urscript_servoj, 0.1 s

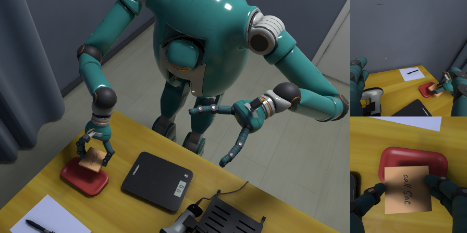R joints 55 28 -42 95 29 -89 134, 561 -90 81, 46 2 -89, 16 -98 7, 67, tips 0 -47 146, 12 33 147, -12 42 147. L joints 11 65 19 135 -112 42 -66, 471 265 396, 84 -51 -18, -49 -86 17, 126, tips 0 75 145, 12 -74 147, -12 -74 147. Torso joints 471. Camera 875 361 963, -56 -27 -78, -51 85 7
servoj([0.9662, 0.4844, -0.7277, 1.6509, 0.5005, -1.5555, 2.3381]) # right
rq_move(120) # right
set_thumb([0.000, -0.047, 0.146]) # right
set_index([0.012, 0.033, 0.147]) # right
set_middle([-0.012, 0.042, 0.147]) # right
servoj([0.1979, 1.1406, 0.3367, 2.3590, -1.9630, 0.7360, -1.1473]) # left
rq_move(0) # left
set_thumb([0.000, 0.075, 0.145]) # left
set_index([0.012, -0.074, 0.147]) # left
set_middle([-0.012, -0.074, 0.147]) # left
set_torso([0.471])

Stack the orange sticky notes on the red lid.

servoj([1.0175, 0.4352, -0.7271, 1.5038, 0.4554, -1.5449, 2.4182]) # right
rq_move(150) # right
set_thumb([0.000, -0.040, 0.146]) # right
set_middle([-0.012, 0.033, 0.146]) # right
